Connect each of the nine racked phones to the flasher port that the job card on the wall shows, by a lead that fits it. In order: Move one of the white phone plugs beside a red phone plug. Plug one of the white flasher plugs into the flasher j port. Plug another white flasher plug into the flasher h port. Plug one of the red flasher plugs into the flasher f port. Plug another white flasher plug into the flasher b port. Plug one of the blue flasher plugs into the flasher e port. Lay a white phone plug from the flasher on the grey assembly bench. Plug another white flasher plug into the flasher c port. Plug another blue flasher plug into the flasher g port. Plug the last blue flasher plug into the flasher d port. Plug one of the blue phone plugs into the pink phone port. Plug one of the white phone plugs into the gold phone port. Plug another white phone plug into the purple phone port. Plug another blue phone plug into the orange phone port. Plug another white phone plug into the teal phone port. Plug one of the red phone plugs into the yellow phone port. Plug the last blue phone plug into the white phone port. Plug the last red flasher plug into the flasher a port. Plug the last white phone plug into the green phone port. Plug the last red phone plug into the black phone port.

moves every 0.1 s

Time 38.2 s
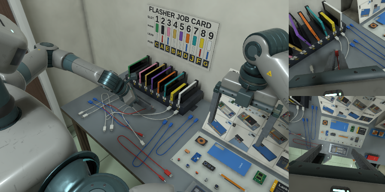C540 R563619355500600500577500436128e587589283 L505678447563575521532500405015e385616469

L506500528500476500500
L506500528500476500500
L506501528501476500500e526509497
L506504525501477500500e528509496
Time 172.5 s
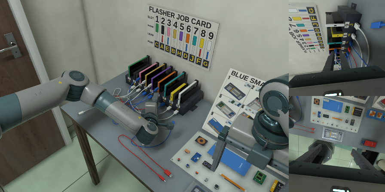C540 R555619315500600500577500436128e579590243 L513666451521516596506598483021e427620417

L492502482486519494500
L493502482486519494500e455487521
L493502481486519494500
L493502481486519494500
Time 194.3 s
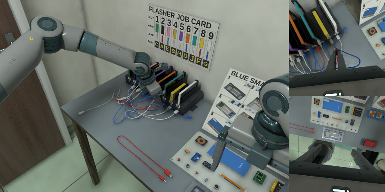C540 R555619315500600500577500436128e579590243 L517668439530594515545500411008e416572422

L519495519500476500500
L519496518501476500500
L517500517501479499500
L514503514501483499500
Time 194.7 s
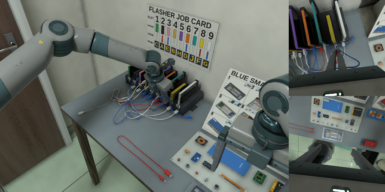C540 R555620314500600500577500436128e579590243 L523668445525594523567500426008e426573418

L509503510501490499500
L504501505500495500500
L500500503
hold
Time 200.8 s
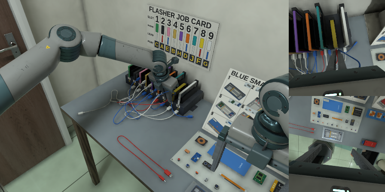C540 R555619315500600500577500436128e579590243 L528668449524594525572500431008e432577416

L507499508
L507499508
hold
L505499506
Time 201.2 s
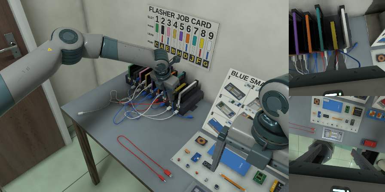C540 R555619314500600500577500436128e579590243 L529668450523594524572500431008e434579415

hold
L503500504
L501500502e500496499
L499500501e499495500
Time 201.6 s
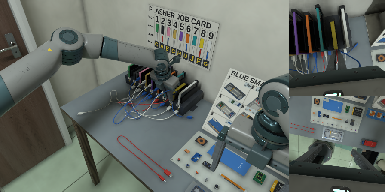C540 R555619314500600500577500436128e579590243 L529668450523594524572501431008e434579415

L498499499501500498500e499497501
L498499499
hold
hold
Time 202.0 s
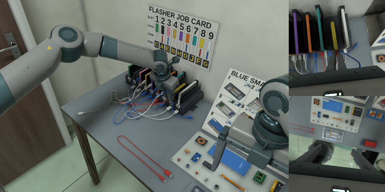C540 R555620315500600500577500436128e579590243 L529668450524594525572500431008e433577415

hold
L499499499500500500515
L499499499500500500509
hold
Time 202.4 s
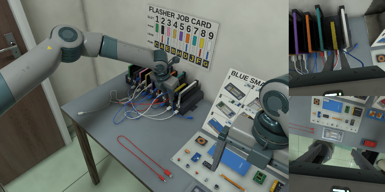C540 R555619315500600500577500436128e579590243 L529669450524594525572500431017e433577415

hold
L496495496
L492488491501500499500
L486485479502500498500
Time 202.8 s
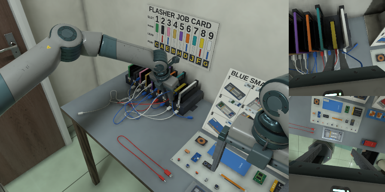C540 R555620315500600500577500436128e579590243 L528667449524594526572500431017e432576416

L481489465503501497500e477482508
L478494453504503496500e476485509
L480499445504505494500e479484506
L484500442505508494500e485485503
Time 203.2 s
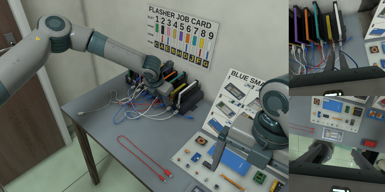C540 R555619315500600500577500436128e579590243 L522665435529591529570500429017e424568418

L486502440505511494500e491486500
L490501446504511495500
L492501458503509496500
L495500474501506497500
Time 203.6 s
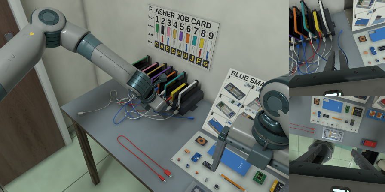C540 R555620314500600500577500436128e579590243 L519665419538587531563500422017e421564418

L496500487
L498500495
hold
hold
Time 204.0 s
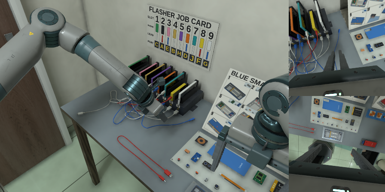C540 R555619315500600500577500436128e579590243 L518666414541586530560499420017e421564418

hold
hold
hold
hold
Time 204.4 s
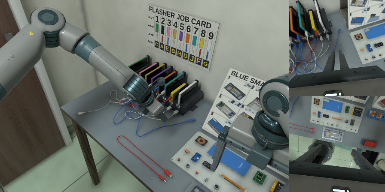C540 R555619315500600500577500436128e579590243 L518666414541587529560499420017e421564418

hold
hold
hold
hold
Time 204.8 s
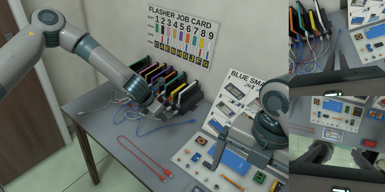C540 R555619315500600500577500436128e579590243 L518666414541587529560499420017e421564418

hold
hold
hold
hold
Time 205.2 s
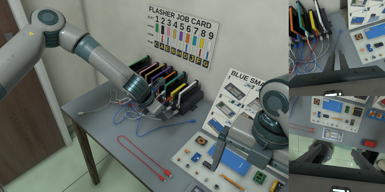C540 R555619315500600500577500436128e579590243 L518666414541587529560499420017e421564418

hold
hold
L499499500501501500500
L504500501501502498500
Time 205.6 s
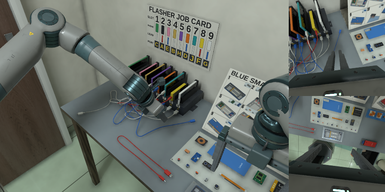C540 R555619315500600500577500436128e579590243 L518666414541586530559500420017e421564418

L511501503502504496500
L523504507504508492500
L534505511506512488503
L542507514507516485500e503532507
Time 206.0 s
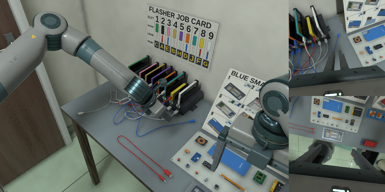C540 R555619314500600500577500436128e579590243 L523666416547583530555499416017e421569419

L547507515508517483500e503538507
L548508515508517483500
L548510516508516484500
L546517520506514486500
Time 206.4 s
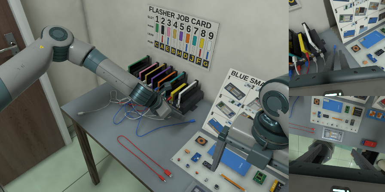C540 R555620315500600500577500436128e579590243 L542670421568569525535499406020e423582421

L542523524505510490500
L533525524503506493500
L524521520e521524490
L514513513e515514492
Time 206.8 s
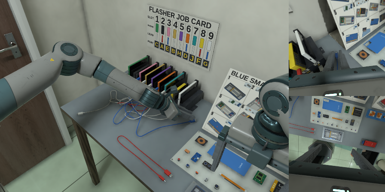C540 R555620315500600500577500436128e579590243 L554678429576562520526500404020e428594420

Le510505495
hold
hold
L499499500
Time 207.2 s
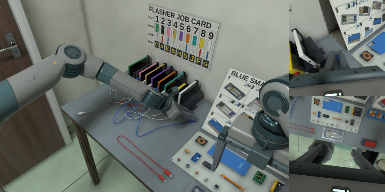C540 R555619315500600500577500436128e579590243 L556680431576561521526500403020e430595419

hold
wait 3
L498504499
L498508499500500501500
L498513499
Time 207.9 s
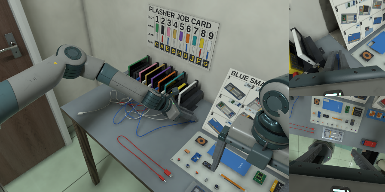C540 R555619315500600500577500436128e579590243 L556680431576561521526500403020e430596419

L499513499
L499511499
L499507499
hold
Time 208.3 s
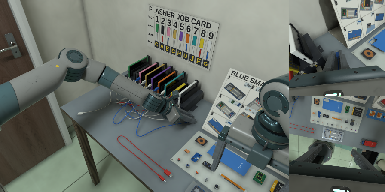C540 R555620315500600500577500436128e579590243 L556685431576562521526500403020e431600418

hold
hold
L499499500500500500480
hold
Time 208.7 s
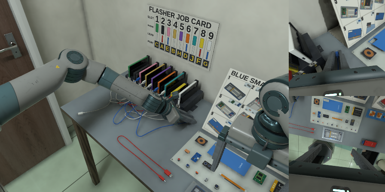C540 R555619315500600500577500436128e579590243 L556686430576562521526500403012e431600418

hold
hold
L498499499
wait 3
L496488497503499500500
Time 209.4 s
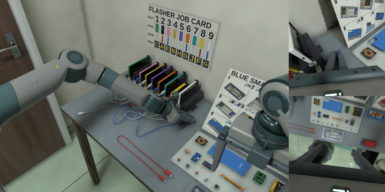C540 R555619315500600500577500436128e579590243 L556686430576562521526500403012e431600418

L492477493506497501500
L483465486509496503500
L476461480512495504500
L472466483515495505500
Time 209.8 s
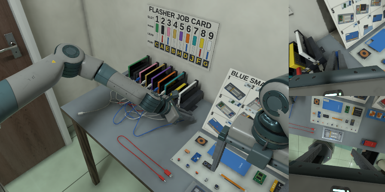C540 R555619315500600500577500436128e579590243 L552677427573562529530509405012e428594420

L472476488518494506500e506477496
L474486497520493508500e514479491
L477492502521492509500e521483487
L478495504522492510500e526489484
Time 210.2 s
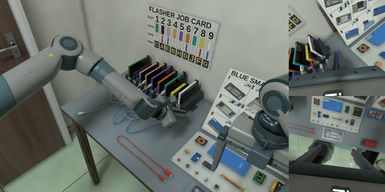C540 R555620315500600500577500436128e579590243 L543670424566559547535532412012e431586418

L478494505522491511500e525498485
L478493505522491511500e523503486
L479492504521491512500e525504484
L479492505521491512500e524505484
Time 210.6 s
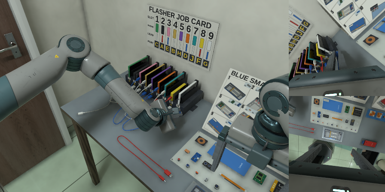C540 R555620315500600500577500436128e579590243 L536668426553552567537557426012e438585414

L480491504521491512500e524512484
L480491504522492512500e523513484
L480491505522492512500
L483491506521492513500
